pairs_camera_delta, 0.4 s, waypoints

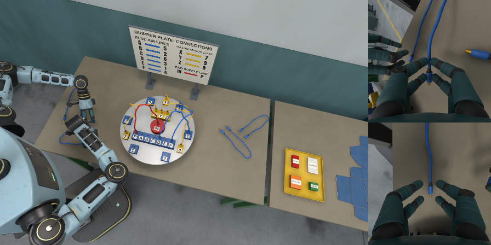R -495 100 1130, -6 42 91, -3 -91 41, 23, tips 18 -20 131, 19 20 131, -19 20 131, -19 -20 131. L -534 -10 1173, -1 90 43, -50 -37 78, 2, tips 18 8 132, 19 -10 131, -19 -12 130, -19 11 130. Base. Camera 1939, 7 -41 -91

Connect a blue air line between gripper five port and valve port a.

R: position x=-8 y=+16 z=+47 rotation rx=+0.2 ry=+0.6 rz=+2.8 grip=-1 index index_x=+0 index_y=+0 index_z=+0 middle middle_x=+0 middle_y=+0 middle_z=+0 ring ring_x=+0 ring_y=+0 ring_z=+0 | L: position x=+0 y=-1 z=+0 rotation rx=-1.6 ry=+2.0 rz=-0.2 grip=-2 thumb thumb_x=+0 thumb_y=-26 thumb_z=-15 index index_x=+0 index_y=+35 index_z=-23 middle middle_x=+0 middle_y=+32 middle_z=-19 ring ring_x=+0 ring_y=-32 ring_z=-20 | base forward=+0 left=+0 turn_left=+0.0
